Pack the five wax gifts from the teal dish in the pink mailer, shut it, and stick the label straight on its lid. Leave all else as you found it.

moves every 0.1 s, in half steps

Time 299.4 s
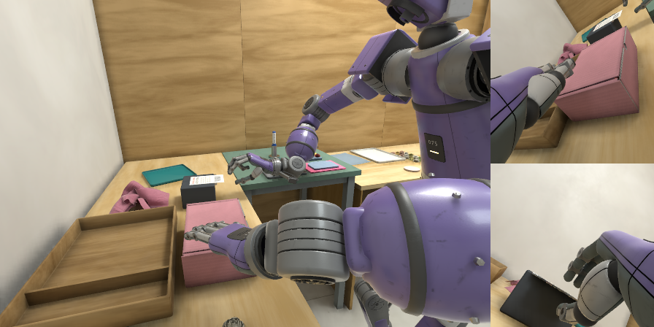C518 R487577459414550486451413492030t515524624i524569625m506569625r491540565e571529517 L492577338479595523563531428030t556396574i526356597m504347602r482355597e586528293

hold
L500502500
hold
hold
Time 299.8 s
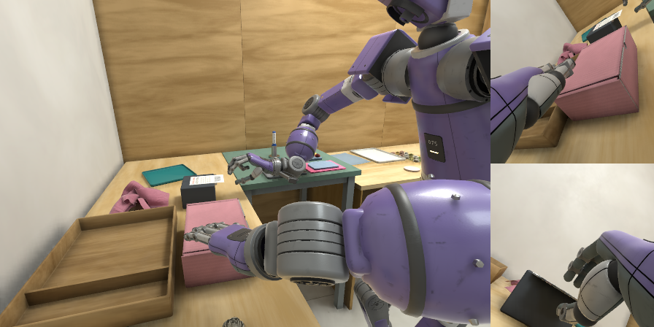C518 R487577459414550486451413492030t515524624i524569625m506569625r491540565e571529517 L492577337480595523563531428030t556396574i526356597m504347602r482355597e586528293

hold
R478500495t500505500i500496500m500496500
R457498489m500495500e476506483
R444498488t500505500i500496500m500495500
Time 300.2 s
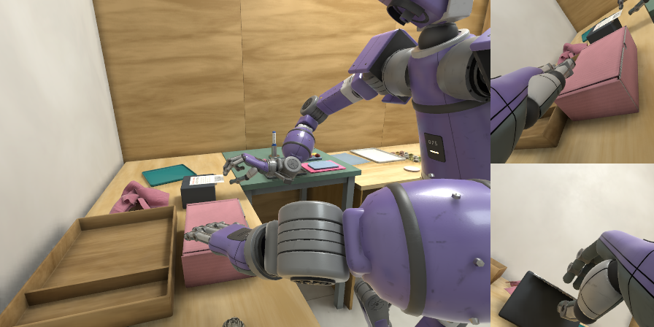C518 R481577457414549486451413492022t515528624i524566625m506565625r491540565e569530516 L492577337479595523563531428030t556396574i526356597m504347602r482355597e586528293

R451500492t500501500i500499500m500499500
R471500496t500505499i500498500m500498499 L500500500
Rt500501500m500498500
R500500500t500502500i500499500
Rt500505498i500497499m500497499r500501499
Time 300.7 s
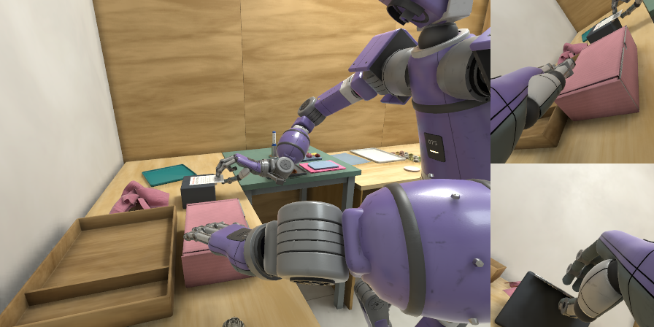C518 R476577456414550486451413492017t515531624i524564625m506563625r491540565e566531513 L492577337480595523563531428030t556396574i526356597m504347602r482355597e586528293

Rt500503500i500496500m500497500r500500501
Rt500503500m500496500
Ri500497501m500497501
Rt500502500i500496500m500496500
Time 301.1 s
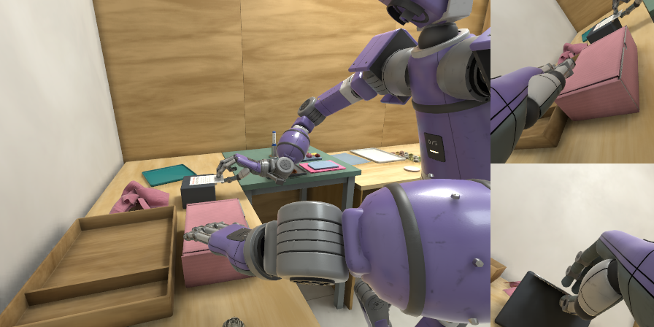C518 R476577456414550486451413492009t515535624i524560625m506559625r491540566e566531513 L492577337480595523563531428030t556396574i526356597m504347602r482355597e586528293

Rt500503501i500495500m500495500
Ri500494500m500495500
Rt500504500i500495500m500495500
Rt500506500i500495500m501500500
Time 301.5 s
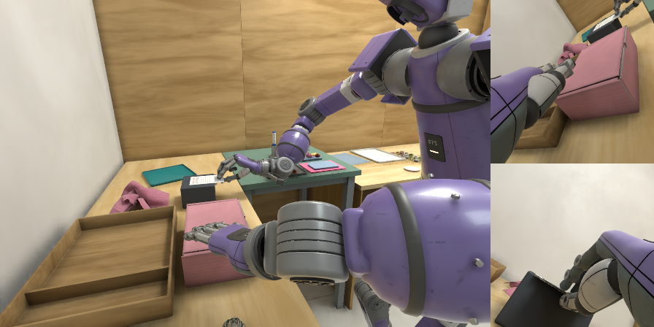C518 R476577456414550486451413492003t515537625i524554626m506554626r491540566e566531513 L492577337479595523563531428030t556396574i526356597m504347602r482355597e586528293

Rt500504499i499497499m500498499
Rt500510497i499495498m500495498r499501498
Rt501514494i498493496m499493496r500500497
Rt501516494i498492496m499492496r500500497
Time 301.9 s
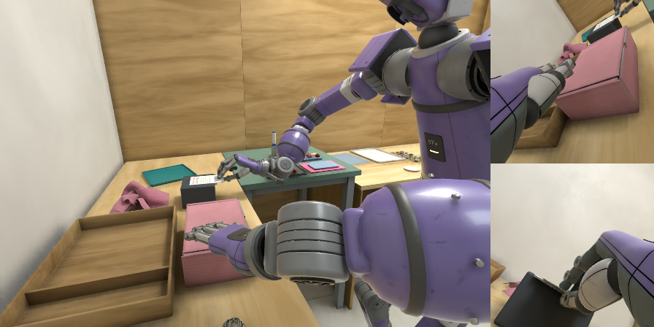C518 R476577456414549487451413492000t515539625i524553626m507554626r490540565e566531513 L492577337479595523563531428030t556396574i526356597m504347602r482355597e586528293

Rt501513495r500500497
Rr500500497
Rr500500497
Rr500500497
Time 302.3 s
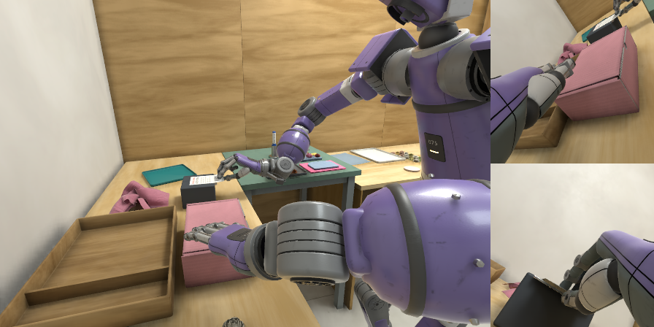C518 R476577456414549486451413492000t515540624i524553625m506554625r490540561e566531513 L492577337480595523563531428030t556396574i526356597m504347602r482355597e586528293

Rr500501497
R500500502
R507478503
R515452503t502511496i498492497r500501498
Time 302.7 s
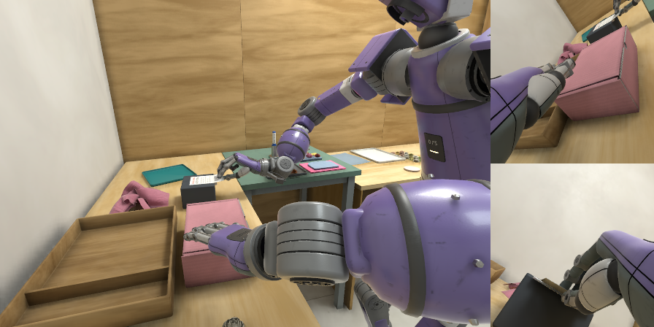C518 R476575456414549486451413492000t515541624i524553625m506553625r490541558e566530514 L492578337480595523563531428030t556396574i526356597m504347602r482355597e586528293

R517428502
R512416499
R502412489r500501499
R498416474e499466513
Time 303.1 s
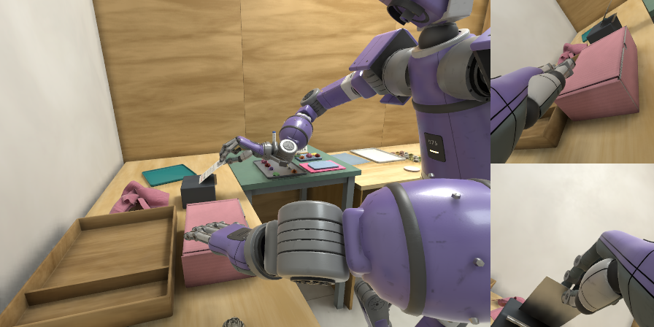C518 R478559456414550487451413492000t515541624i524552625m506552625r490542556e569522519 L492577338479595523563531428030t556396574i526356597m504347602r482355597e586528293

R501442440500498500500e477494491
R506472408e460524468
R510492387500498500500e448546448
R509500385
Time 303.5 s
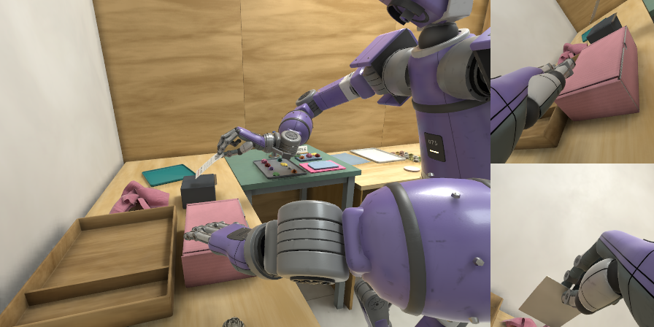C518 R479551439415550486451413492000t515541624i524552625m506552625r490543556e562525514 L492577337479595523563531428030t556396574i526356597m504347602r482355597e586528293

R510504389500498500500
R510502389e451550425
R510502387500498500500e451544419
R509502385500496500500e454542412
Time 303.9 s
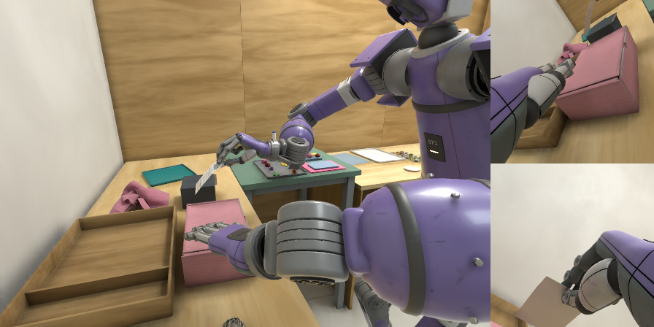C518 R481552417415550485451413491000t515541624i524552625m506552625r490543556e552536499 L492577338480595523563531428030t556396574i526356597m504347602r482355597e586528293

R511504385e461540408
R512502387e466538403
R510500387e471532398
R509502393500498500500e478526402
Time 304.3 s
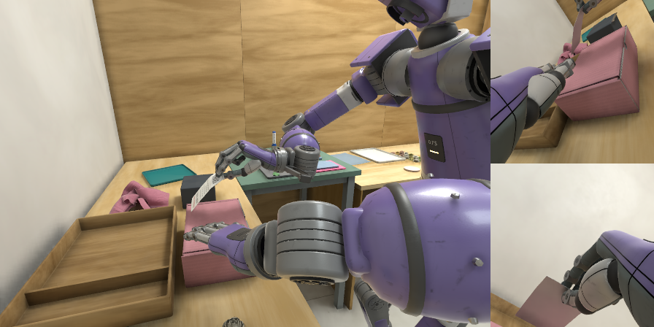C518 R483552393415550484451413491000t515541624i524552625m506552625r490543556e545543479 L492577337480595523563531428030t556396574i526356597m504347602r482355597e586528293

R505502431e489512439
R505502474
hold
R500500502
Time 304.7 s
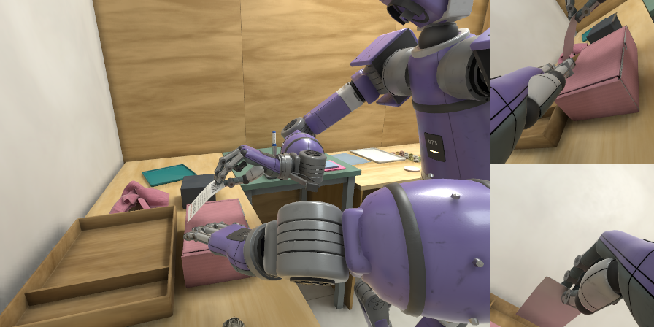C518 R484553384415550483451413490000t515541624i524552625m506552625r490543556e543545471 L492577338480595523563531428030t556396574i526356597m504347602r482355597e586528293

hold
hold
hold
R498500500
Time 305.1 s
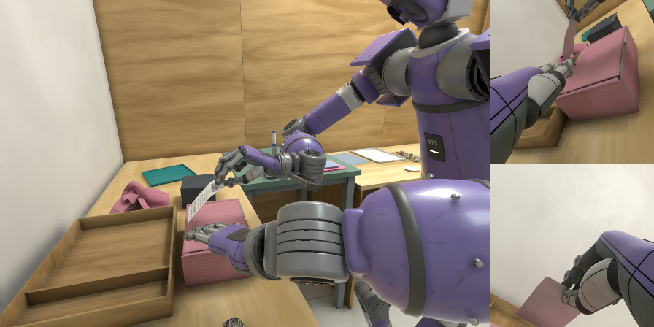C518 R484552384415550483451413490000t515541624i524552625m506552625r490543556e543545471 L492577337480595523563531428030t556396574i526356597m504347602r482355597e586528293

hold
hold
hold
R504520499 L494502510500502502500
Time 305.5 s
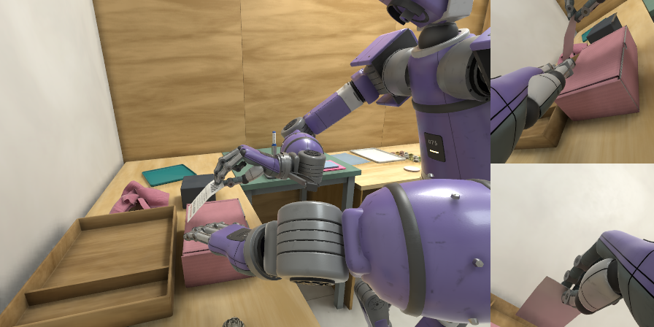C518 R484552384415550483451413490000t515541624i524552625m506552625r490543556e543545471 L492577337480595523563531428030t556396574i526356597m504347602r482355597e586528293

R508540500 L488504521498506502500
R512546499 L486506528498508502500
R513536501 L485506526498508502500
R515530501 L485506526498508502500
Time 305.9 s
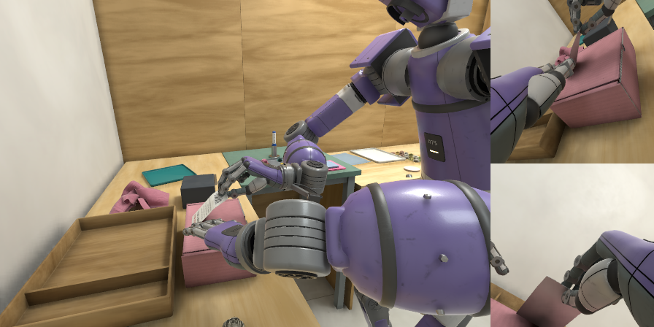C518 R486560384415550483451413490000t515541624i524552625m506552625r490543556e546548470 L489578342479595524559532425030t556396574i526356597m504347602r482355597e582529296

R515528503e508510498 L483506524498508500500
R513528503e506508499 L483506526498510500500
R511528504e508508498 L486508528498508502500
R511530502e510510498 L487514536
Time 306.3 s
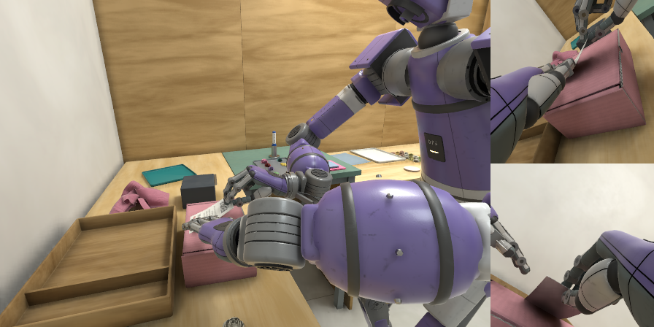C518 R489566385415550483451413490000t515541624i524552625m506552625r490543556e548550470 L486580348480595524553531421030t556396574i526356597m504347602r482355597e577531300

R508528500 L491524543
R504518501 L491532545
L492532537
L495534524
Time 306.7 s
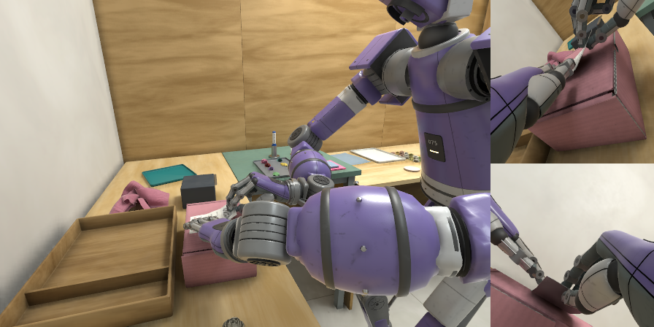C518 R490570385415550483451413490000t515541624i524552625m506552625r490543556e549552470 L484585356479595524553531421030t556396574i526356597m504347602r482355597e574534305

L498532511
L501532504e494510511
R500500500 L500530502e496508509
L500526502m500502502r500499500
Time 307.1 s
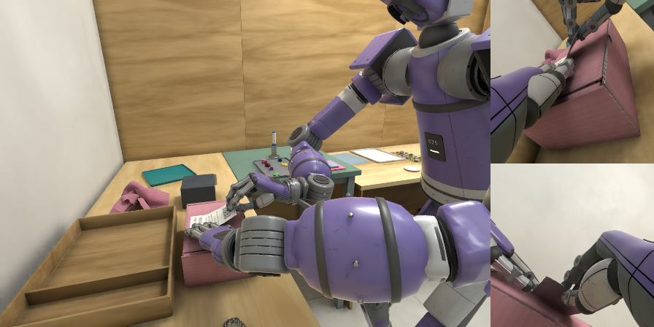C518 R490570385415550483451413490000t515541624i524552625m506552625r490543556e549552470 L484590357478594525553533422033t556396574i527354593m504344598r482354596e574537307

L502520502497502497500i500503504m500504504r500499500
Lt499500501r500502502
Rt500510496 Lm500506507r501503504
Rt500508497i499495498m500495497 Li501505506m501506508r501504504
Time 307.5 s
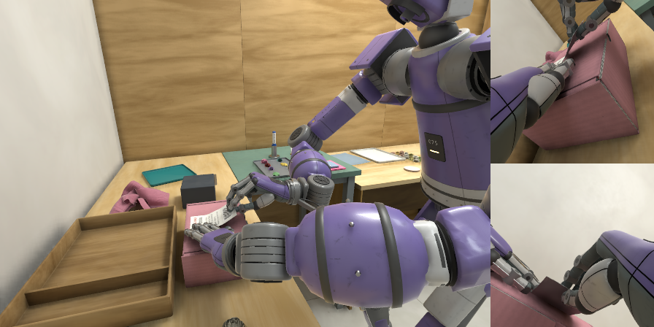C518 R490570385415550483451413490000t515541624i524552625m506552625r490543556e549552470 L484591358477594527552535422033t555396574i526353593m504343597r482353595e574538308

R500500500t500503499i500498499m500498499 Li501505507m501507509r501504505
Rt500499500i500501500m500501500 Li501506507r501503504
Rt500499500i500502500m500502500 Li501507508r501504504
Rt500498500i500502500m500502500 Lm501507509r501503504
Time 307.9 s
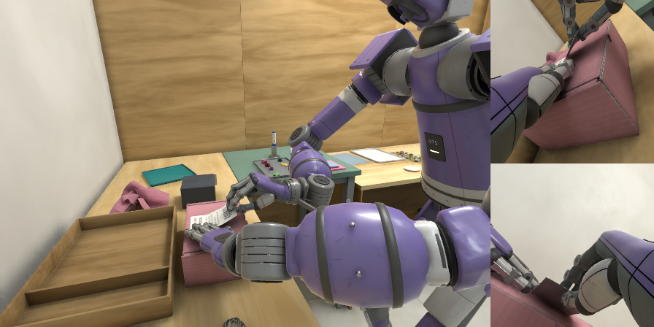C518 R490570385415550483451413490000t515539624i524553625m506553625r490543556e549552470 L484591358477593527552535422032t555396575i527354594m504344599r482354596e574538308

Rt500498500i500503500m500503500 Lm501508509r501504504
Rt500494500i500506500m500506500r500499502 Lm501506507
Rt500494500i500506500m500506500r500499505 Li501507507
Rt500494500r500499505 Lt501500500i501507507m500507507
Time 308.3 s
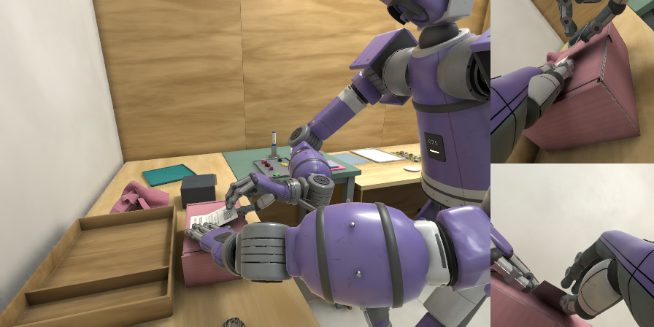C518 R490570385415550483451413490010t515534624i524558625m506559625r490542558e549552470 L483591358477593527552536423031t555396575i527355595m505345600r482355597e574538308

Rt500495500r500499506 Li501508508
R500500500r500499505 Lm500508509
R504500501r500499504 Lm500509509r500503504
R509500502 Li500508508m500509509
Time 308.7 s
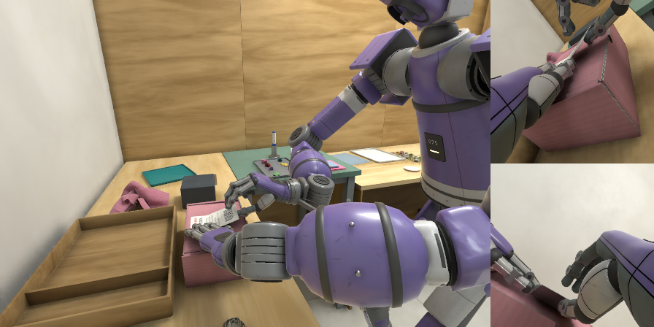C518 R490570385415550483451413490017t515529624i524560625m506560625r490541565e549552470 L483591358477593527552536422031t556396575i527356596m505345600r482355597e574538308

R513500503t500501500r500500501 Lm500509509
R519500502t499502500r500500501 Li500508509m500509510
R523500503t499503500 Lm499509510r500502502
R528500504
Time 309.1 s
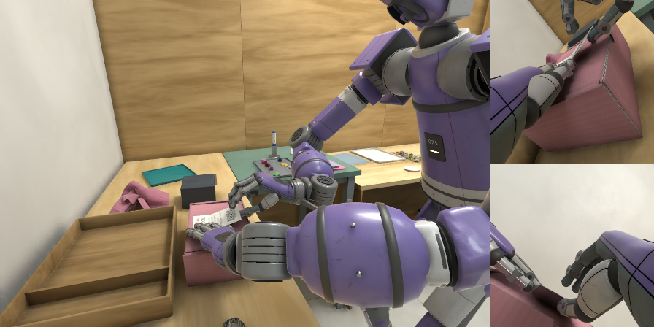C518 R493570385415550483451413490016t516530625i524560625m506560625r490540566e550553470 L484590358476593528551536422030t556396575i529357597m507346601r483355598e574538308

R530498508t498503499 Li497507507
R530500508t499503500 Lm497509509r499503502
R517502504t500502500 L499518496m496509509
Re498500498 Li497506507r500502502
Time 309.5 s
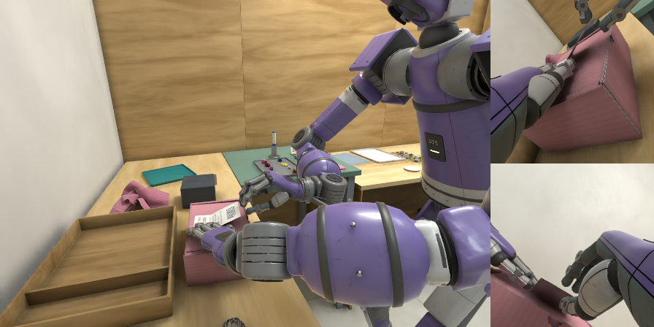C518 R499570387415550483451413490012t514533625i524560625m506560625r490540566e552554472 L484590358476593528551536422030t556396575i528357598m506347602r482356598e574538308

R498500498 Li497506506m496509509
Li497506506
Li497506506m496509509r500503503
Lr500502503
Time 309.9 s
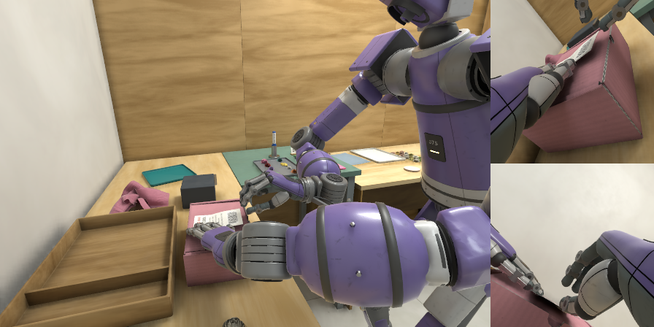C518 R499569387415550483451413490012t515533624i524560625m506560625r490540566e552554472 L484590358476593528551536422030t556396575i527357597m505347602r482356598e574538308

hold
R498504498 Lr501501502
Lm496509509
Lr501502502
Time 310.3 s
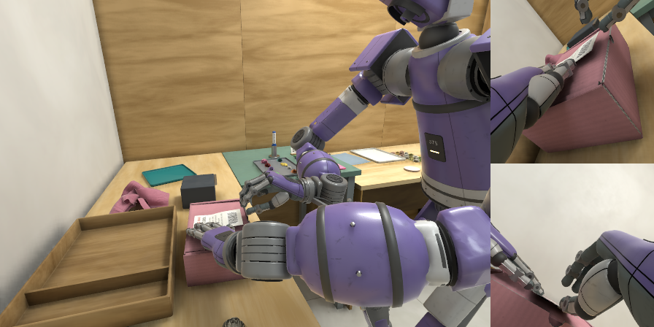C518 R499570387415550483451413490012t515533624i524560625m506560625r490540566e552554472 L484590358476593527551536422030t556396575i527357597m505347602r482356599e574538308

Li497505505r501503503
Lr501503502
R513496513 L501508496r501501501
R543486536 L505490495494502493500r501501500
R554476560e519492559 L514476499497504495500r501501501
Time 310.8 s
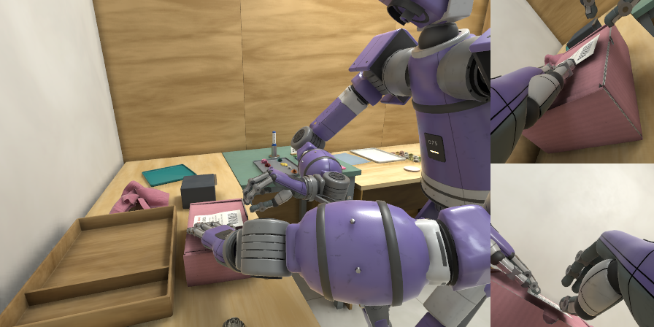C518 R502569390415550483451413490012t515533624i524560625m506560625r490540566e553554475 L484589358477594527550535421028t556396575i525359599m503348604r483357599e574537307

R547470576e518478574 L526468507501506496500r500499499
R525468587e516466582 L541474518503506497500i502497497m500505505
R508470592e519454588 L555488527508506500500i502495495m502495495r500498499
R494468595e522446591 L558506530511506502500m503492492
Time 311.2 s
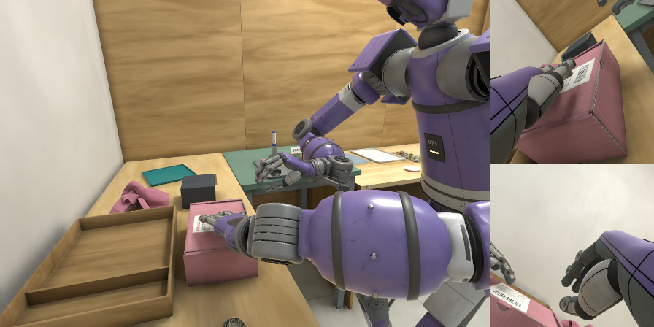C518 R509562407415550483451414490012t515533624i524560625m506560625r490540566e557548492 L492585362479593531547537420025t556396575i526359599m501355610r483355598e579536302

R492468594e525438587 L547514527511504502500i501498498m503492492
R494476573 L531526518r500499499
R498488537 L514530509502502500500r499499498
L503534503
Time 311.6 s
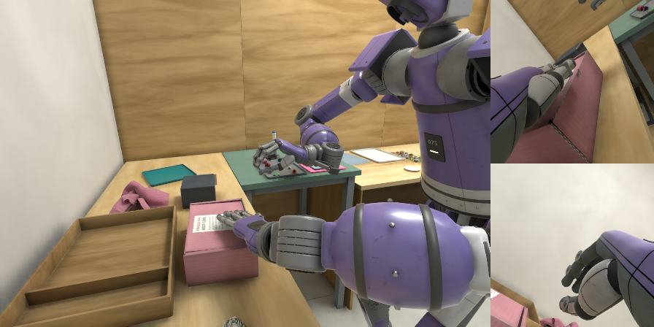C518 R508557421415550483451413490012t515533624i524560625m506560625r490540566e561538506 L499589366479591535545541421030t556396575i527357597m504347602r483354597e584539301

L498532502
L500526500r500499498
Lr500501500
L500512500m500501501r500500499
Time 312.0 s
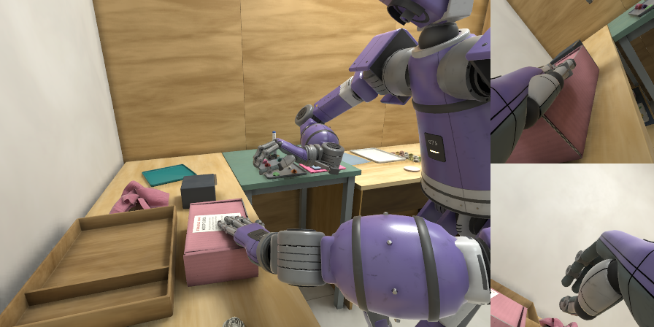C518 R508557421415550483451413490012t515533624i524560625m506560625r490540566e561538506 L499592366478591536545542421031t556396575i527356596m504345601r482354597e584542303

Lr500501500
Lm500502502r500500499
R498500500 L502508500497500497500r500501500
Lm499503503r500500499
Li500502502r500501500
Lr500501499
L500508500m500503504r500501499
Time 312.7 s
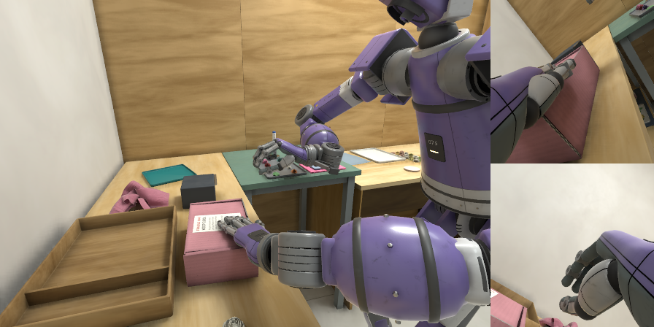C518 R508557421415550483451413490012t515533624i524560625m506560625r490540566e561538506 L499593366478590537545543422031t556396575i527356596m504346601r482354597e585542303

R500500500 Lr500500498
Lr500500498
Lr499498496
Lr499498496
Rt500497500i500503501m500503501 L502504500m499504504r499497494
Rt500491500i500509501m500509501 L502482498r499497494
Rt500486500i500514500m500514500 L501458496i501502502m500504505r499496492e495466479
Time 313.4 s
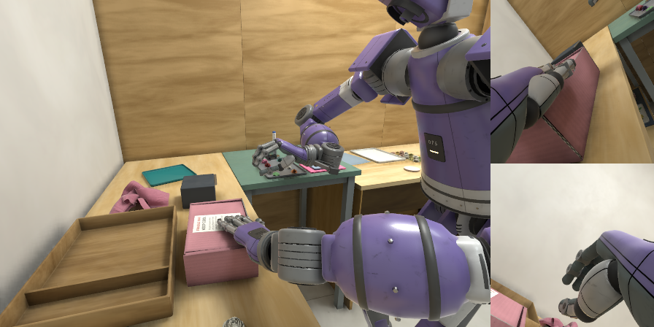C518 R508557421415550483451413490024t515528625i524566626m506566626r490540566e561538506 L499590366479591536545542421029t556396575i527357598m504348604r482353595e585542303

Rt500483500i500517500m500517500 L508438482497498497500r500498497
Rt500483500i500517500m500517500 L519434465499494496500i500499499m501499498r501500500
Rm500511500 L533442444499490494500m500498497
L541452427500486492500m500497497
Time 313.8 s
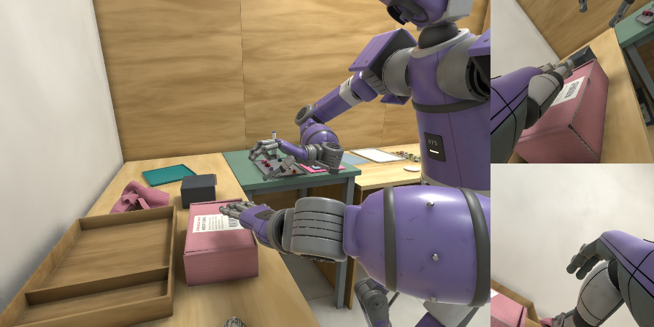C518 R508557421415550483451413490060t514509625i524585626m506585625r490540566e561538506 L504578358480592534550540423029t556396575i527357597m504348603r483354597e589533295

L549458417500484490500
L551460417500484490500
L549458417500484490500e567440459
L544462423500486490500
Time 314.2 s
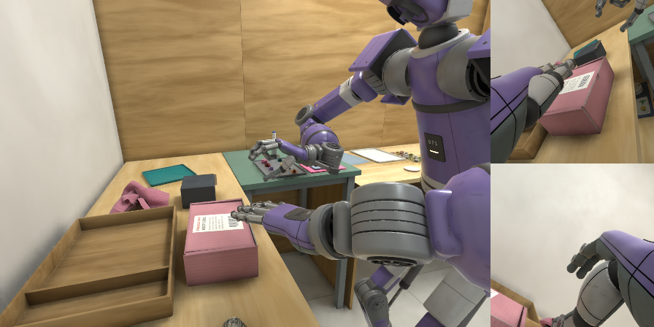C518 R508557421415550483451413490062t515508625i524585626m506586625r490540566e561538506 L514570341482593532561536430030t556396575i527357597m504346602r483354597e603522285

L528476451499492494500m500500499
L510490481500496498500
Lm500500499
hold
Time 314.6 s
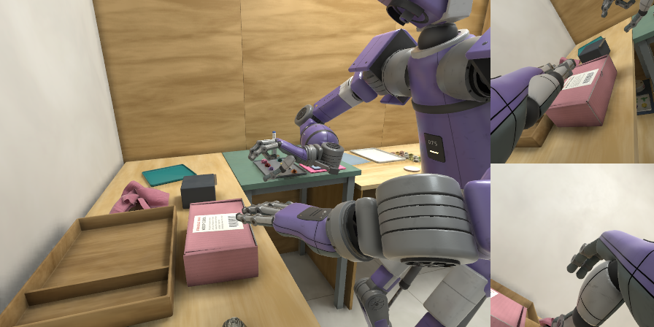C518 R508557421415550483451413490062t515508625i524585626m506586625r490540566e561538506 L517567336483593531564535431030t556396575i527357597m504347601r483354597e608517283

Lm500500501
hold
hold
L500500500
Lm500500499
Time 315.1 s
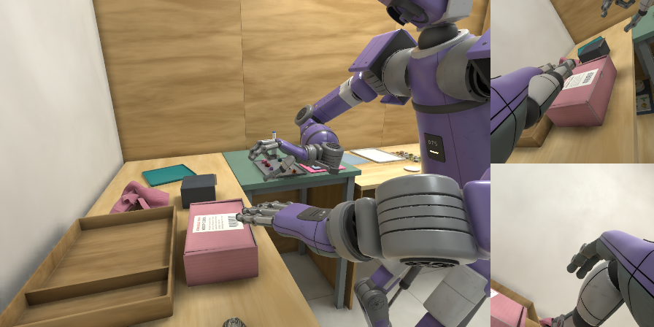C518 R508557421415550483451413490062t515508625i524585626m506586625r490540566e561538506 L517568336483593531564535431030t556396575i527357597m504346602r483354597e608517283

hold
Lm500500499
hold
hold
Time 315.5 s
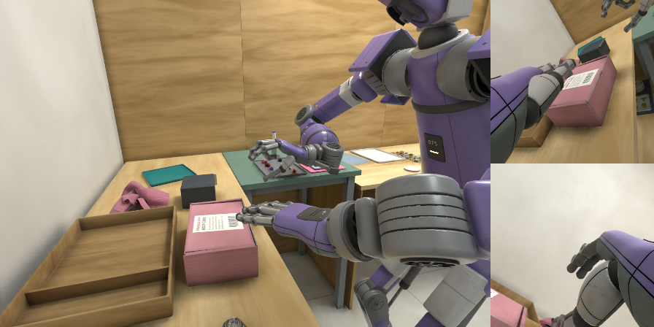C518 R508557421415550483451413490062t515508625i524585626m506586625r490540566e561538506 L517567336483593531564535431030t556396575i527357597m504347602r483354597e608517283

hold
hold
hold
hold
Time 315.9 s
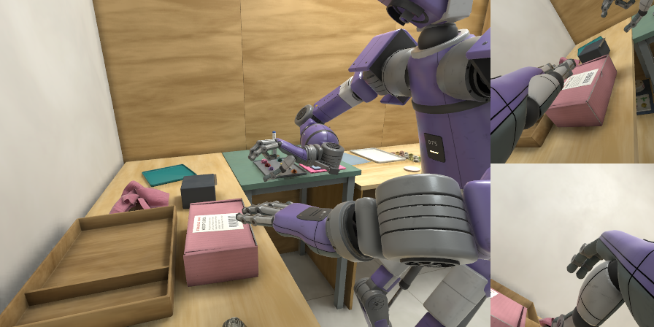C518 R508557421415550483451413490062t515508625i524585626m506586625r490540566e561538506 L517567336483593531564535431030t556396575i527357597m504347601r483354597e608517283

done
